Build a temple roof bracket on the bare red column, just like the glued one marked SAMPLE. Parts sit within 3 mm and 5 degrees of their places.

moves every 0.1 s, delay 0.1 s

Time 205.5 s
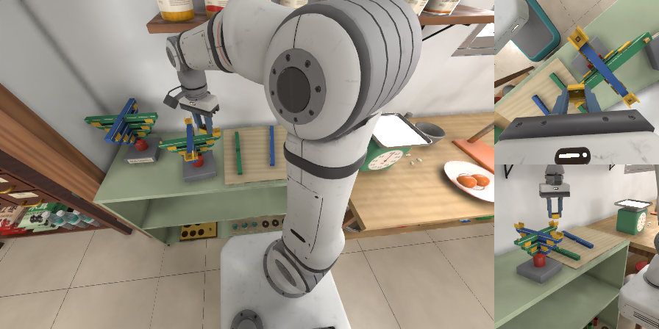C551 R467589360501600500408501540029e521512287

R467501495500480500500
R465502496500480500500
R463502498500481500500
R461503500500481500500
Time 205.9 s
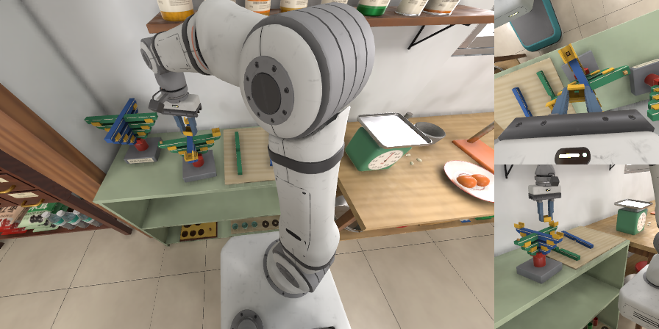C551 R453589358500600500401500512029e515514290

R457506503500481500500
R455507505500482501500
R459508506500486501500
R466508506500491500500
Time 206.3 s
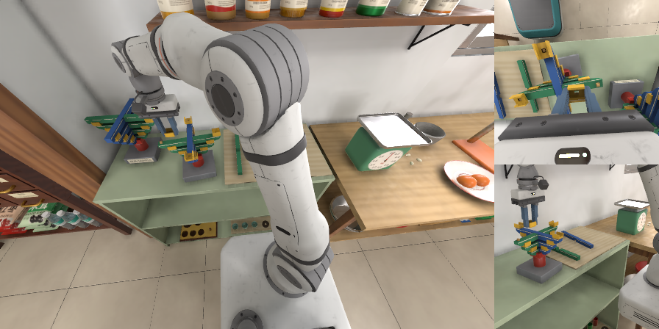C551 R436591359500600500401500485029e503519297

R476508505500496500500
R485506504
R493503502
R498501500
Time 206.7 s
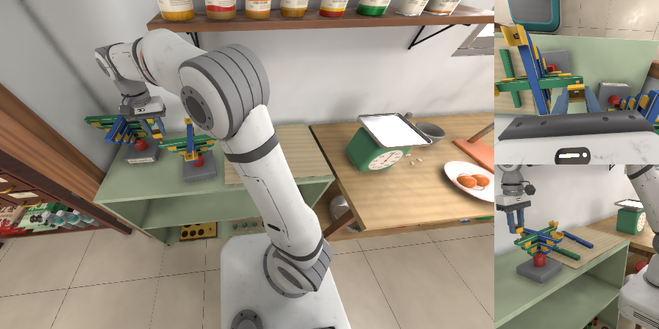C551 R425594361501600500403501477029e495524302

hold
hold
hold
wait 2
R501503497
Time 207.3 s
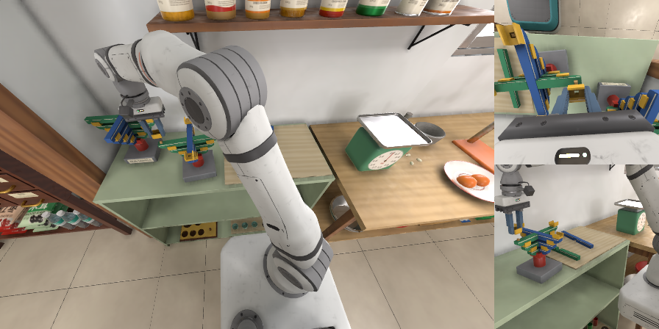C551 R424594361500600500403500477029e495524302

R502507494
R501509495
R500508498
R500507500
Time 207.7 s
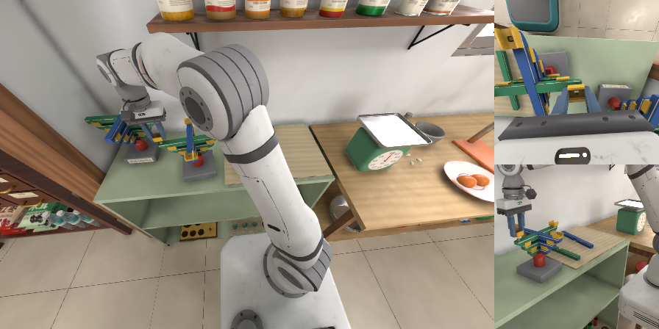C551 R425597360500600500403500477029e495524301

R500505500
R500504499
R500504500
R501505500
